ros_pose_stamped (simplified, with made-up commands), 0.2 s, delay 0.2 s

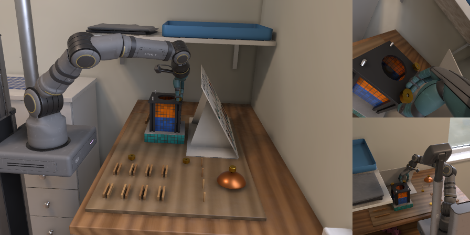R 508 184 997, 0 0 -100, 9 100 0, 32, tips 13 17 104, 20 61 105, 6 62 106. Base. Camera 579 -1007 1344, -6 94 -34, 100 8 3
pose: {position: {x: 0.5084, y: 0.1845, z: 0.9971}, orientation: {x: 0.045, y: 0.999, z: -0.002, w: 0.001}}
gripper: {position: 0.0320}
thumb: {thumb_x: 0.0125, thumb_y: 0.0168, thumb_z: 0.1043}
index: {index_x: 0.0198, index_y: 0.0613, index_z: 0.1053}
middle: {middle_x: 0.0057, middle_y: 0.0616, middle_z: 0.1056}
base: {forward: 0.0000, left: 0.0000, turn_left: 0.000}

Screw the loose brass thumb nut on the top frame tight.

pose: {position: {x: 0.5090, y: 0.1844, z: 0.9948}, orientation: {x: -0.323, y: 0.946, z: -0.001, w: -0.001}}
gripper: {position: 0.0216}
thumb: {thumb_x: 0.0125, thumb_y: 0.0218, thumb_z: 0.1044}
index: {index_x: 0.0198, index_y: 0.0564, index_z: 0.1053}
middle: {middle_x: 0.0057, middle_y: 0.0556, middle_z: 0.1056}
base: {forward: 0.0001, left: -0.0001, turn_left: 0.000}
